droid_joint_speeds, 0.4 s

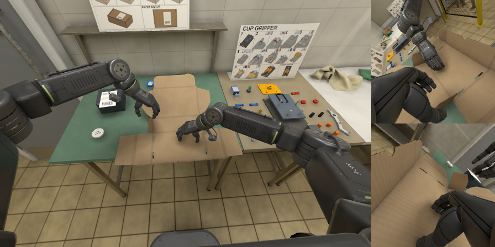R joints 56 34 -76 89 81 -50 -33, 503 -45 865, 1 1 -100, 21 98 1, 61, tips 13 2 105, 17 76 105, 3 76 105, -10 77 102, -23 77 91. L joints 88 32 -98 73 114 -66 -57, 560 122 977, -3 18 -98, 3 98 18, 43, tips 13 -11 104, 18 -67 105, 3 -68 105, -11 -67 102, -23 -70 92. Torso joints 773. Base. Camera 128 -5 1438, 63 -5 -77, -7 -100 0

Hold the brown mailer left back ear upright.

[0.00, 0.00, 0.00, 0.01, 0.00, 0.00, 0.01, 0.42, -0.003, 0.001, -0.002, 0.000, 0.000, 0.000, 0.000, 0.000, 0.000, 0.000, 0.000, 0.000, 0.000, 0.000, 0.000, -0.23, -0.19, -0.02, -0.45, 0.21, -0.10, -0.35, 0.62, 0.000, -0.024, -0.002, 0.000, 0.017, 0.000, 0.000, 0.010, 0.000, 0.000, 0.011, 0.000, 0.000, 0.014, 0.000, -0.003, 0.000, 0.000, 0.000]
